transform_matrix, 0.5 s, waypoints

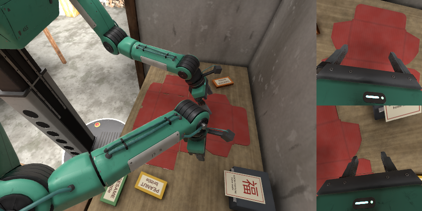R 656 -240 91, 31 0 -95, -18 -98 -6, 61. L 712 -11 84, 55 -9 -83, -17 -99 -1, 110. Base. Camera 534 -483 633, -7 62 -78, 100 7 -3
right matrix: 0.934 -0.177 0.311 0.656 -0.186 -0.983 -0.001 -0.240 0.306 -0.057 -0.950 0.091; gripper: 0.061
left matrix: 0.819 -0.168 0.548 0.712 -0.142 -0.986 -0.089 -0.011 0.555 -0.005 -0.832 0.084; gripper: 0.110
base: 0.000 0.000 0.000

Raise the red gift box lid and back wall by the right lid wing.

right matrix: 0.921 -0.140 0.363 0.705 -0.155 -0.988 0.014 -0.211 0.357 -0.069 -0.932 0.095
left matrix: 0.819 -0.168 0.548 0.713 -0.142 -0.986 -0.090 -0.011 0.555 -0.005 -0.832 0.084
